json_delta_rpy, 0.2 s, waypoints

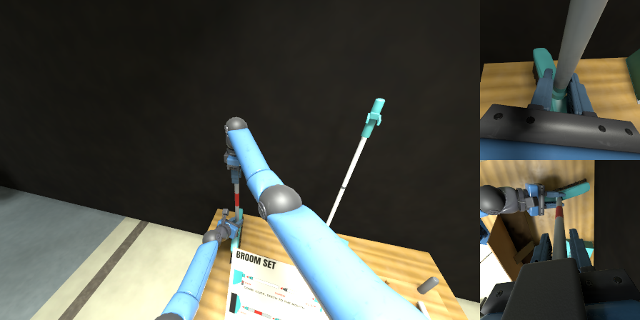R 714 15 429, 0 0 -100, 97 -24 0, 30. L 717 12 144, 76 -45 -47, -51 -86 -1, 25. Base. Head 0 34. Camera 119 0 926, 82 0 -57, 0 -100 0

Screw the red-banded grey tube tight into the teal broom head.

{"right": {"position": {"x": 0.3, "y": 0.0, "z": -0.4}, "rotation": {"roll": 0.0, "pitch": 0.0, "yaw": 5.5}, "grip": 0.00}, "left": {"position": {"x": -0.2, "y": -0.1, "z": -0.3}, "rotation": {"roll": 0.1, "pitch": 0.0, "yaw": 0.0}, "grip": 0.00}, "base": {"forward": 0.0, "left": 0.1, "turn_left": 0.0}, "head": {"pan": 0.2, "tilt": 0.1}}
